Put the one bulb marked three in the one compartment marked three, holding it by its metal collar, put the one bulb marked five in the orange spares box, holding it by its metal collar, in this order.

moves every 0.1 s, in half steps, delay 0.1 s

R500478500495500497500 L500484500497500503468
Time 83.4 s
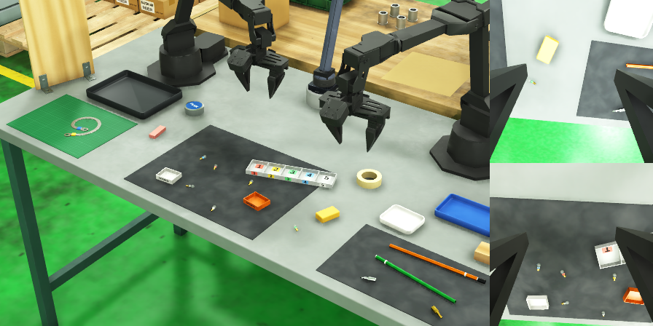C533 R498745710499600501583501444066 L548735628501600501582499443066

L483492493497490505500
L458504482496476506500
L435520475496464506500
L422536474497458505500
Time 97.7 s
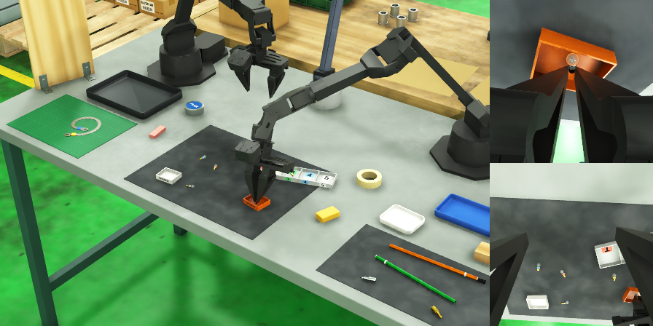C533 R498745710499600501583501444066 L494779641481591464588500452005

hold
L501498496498500501510
hold
L499488496499500503500
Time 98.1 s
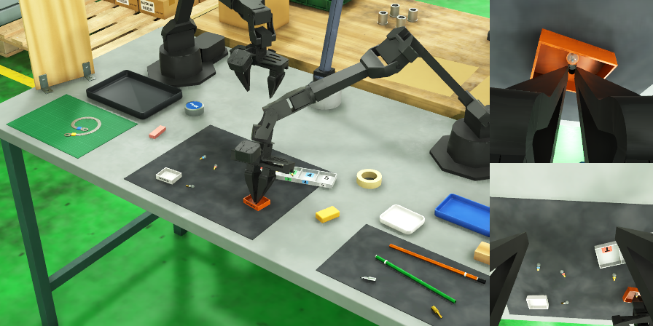C533 R498745710499600501583501444066 L494780641481591464588500452010

L494448500498500507500
L493402504499500509500
L508362510
L520324515
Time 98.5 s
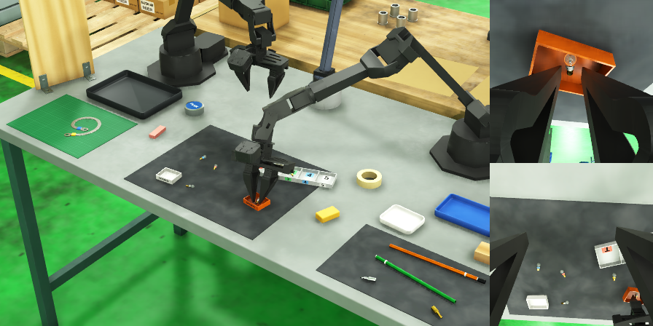C533 R498745710499600501583501444066 L495779641483592464588498452015

L531310517
L544324519
L547350522
L545370521
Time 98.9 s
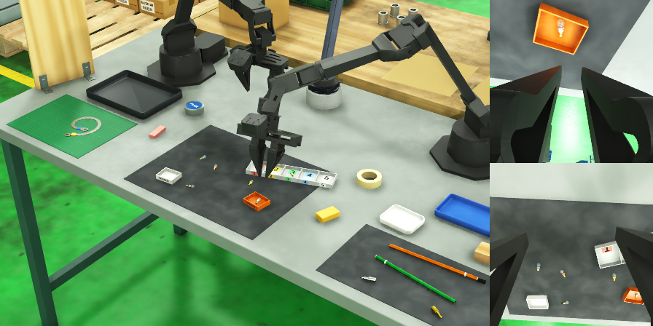C533 R498745710499600501583501444066 L500759643481591464588500452015

L533400516
hold
hold
hold
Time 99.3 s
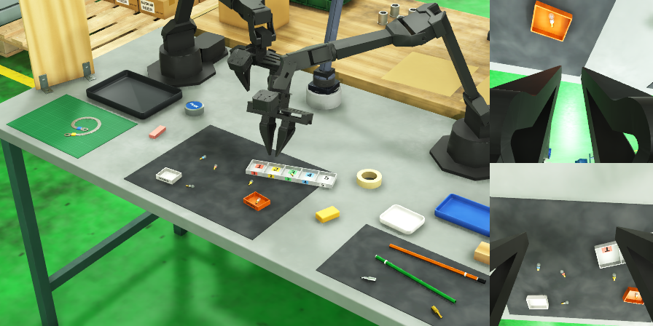C533 R498745710499600501583501444066 L505750645481591464588500452015

L503454503
hold
hold
hold
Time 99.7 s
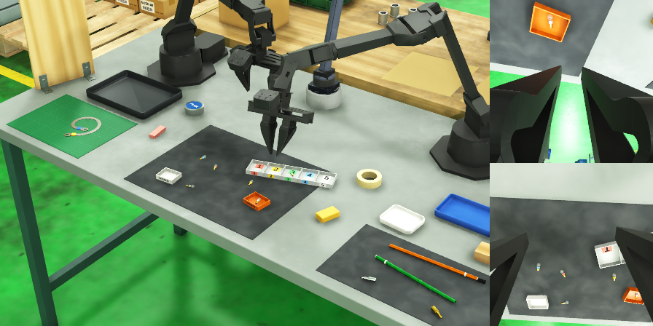C533 R498745710499600501583501444066 L505750645481591464588500453015

hold
hold
hold
hold
